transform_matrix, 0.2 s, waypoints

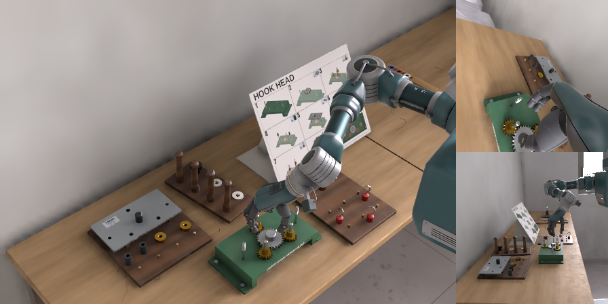R 418 182 151, 0 1 -100, 86 52 0, 47, tips 15 16 125, 24 77 126, 6 78 125, -10 40 66, -21 39 60. Base. Camera -159 1094 1300, 47 -60 -65, -78 -62 2
matrix: -0.517 0.856 0.000 0.418 0.856 0.517 0.005 0.182 0.005 0.002 -1.000 0.151; gripper: 0.047; thumb: 0.015 0.016 0.125; index: 0.024 0.077 0.126; middle: 0.006 0.078 0.125; ring: -0.010 0.040 0.066; little: -0.021 0.039 0.060
base: 0.000 0.000 0.000

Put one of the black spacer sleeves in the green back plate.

matrix: -0.517 0.856 -0.001 0.418 0.856 0.517 0.005 0.181 0.004 0.002 -1.000 0.151
base: 0.000 0.013 -0.006
